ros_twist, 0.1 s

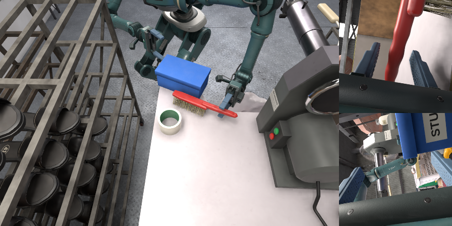R 255 226 115, 0 100 0, 1 0 -100, 110. L 288 628 63, 97 24 -3, -4 5 -100, 50. Camera 710 829 730, -33 -43 -84, -74 67 -4

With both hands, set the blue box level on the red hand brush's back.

right_twist: {linear: {x: 0.000, y: 0.000, z: 0.000}, angular: {x: 0.00, y: 0.00, z: 0.00}}
right_gripper: {position: 0.110}
left_twist: {linear: {x: -0.091, y: -0.026, z: 0.016}, angular: {x: 0.00, y: 0.00, z: 0.00}}
left_gripper: {position: 0.050}
